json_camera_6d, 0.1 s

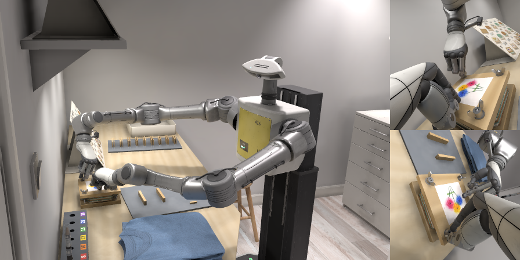R -479 201 1640, -38 91 15, 68 39 -63, 0, tips 16 38 134, 18 58 134, 7 47 77, -11 43 69. L -384 238 1564, -37 70 61, 81 57 -15, 0, tips 22 -47 87, 18 -55 135, 7 -47 81, -11 -44 71. Base. Camera 772, 2 -95 -30
{"right": {"position": [-0.479, 0.201, 1.640], "rotation": [0.629, 0.136, 0.765, 0.678, 0.385, -0.626], "gripper": 0.000, "thumb": [0.016, 0.038, 0.134], "index": [0.018, 0.058, 0.134], "middle": [0.007, 0.047, 0.077], "ring": [-0.011, 0.043, 0.069]}, "left": {"position": [-0.384, 0.238, 1.564], "rotation": [0.451, -0.435, 0.780, 0.810, 0.566, -0.153], "gripper": 0.000, "thumb": [0.022, -0.047, 0.087], "index": [0.018, -0.055, 0.135], "middle": [0.007, -0.047, 0.081], "ring": [-0.011, -0.044, 0.071]}, "base": [0.000, 0.000, 0.000]}

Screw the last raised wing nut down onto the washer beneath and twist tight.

{"right": {"position": [-0.480, 0.203, 1.643], "rotation": [0.715, 0.190, 0.673, 0.590, 0.354, -0.726], "gripper": 0.000, "thumb": [0.018, 0.057, 0.128], "index": [0.020, 0.044, 0.128], "middle": [0.007, 0.047, 0.074], "ring": [-0.011, 0.043, 0.066]}, "left": {"position": [-0.384, 0.257, 1.568], "rotation": [0.440, -0.439, 0.783, 0.826, 0.541, -0.160], "gripper": 0.000, "thumb": [0.023, -0.047, 0.087], "index": [0.019, -0.048, 0.132], "middle": [0.006, -0.047, 0.081], "ring": [-0.011, -0.044, 0.071]}, "base": [0.000, 0.000, 0.000]}
